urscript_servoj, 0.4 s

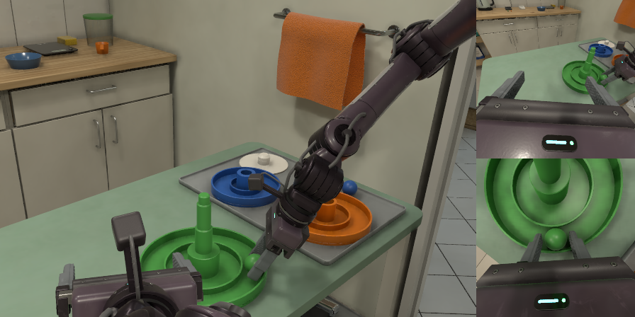R joints 24 53 -71 103 -18 -47 -93, 440 -189 26, 47 4 -88, 9 -100 0, 48. L joints 33 56 -57 91 -19 24 -137, 562 119 227, 43 -85 -29, -90 -44 -5, 110. Torso joints 844. Base. Camera 381 540 573, 12 -90 -42, -99 -15 4
servoj([0.4271, 0.9183, -1.2387, 1.7910, -0.3108, -0.8182, -1.6161]) # right
rq_move(144) # right
servoj([0.5798, 0.9710, -0.9992, 1.5962, -0.3377, 0.4221, -2.3838]) # left
rq_move(0) # left
set_torso([0.844])
set_base([0.000, 0.000, 0.0000])

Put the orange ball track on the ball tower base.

servoj([0.3972, 0.9992, -1.1875, 1.9157, -0.3643, -0.8927, -1.5013]) # right
servoj([0.5791, 0.9719, -0.9989, 1.5980, -0.3370, 0.4213, -2.3836]) # left
set_base([0.000, 0.000, 0.0001])
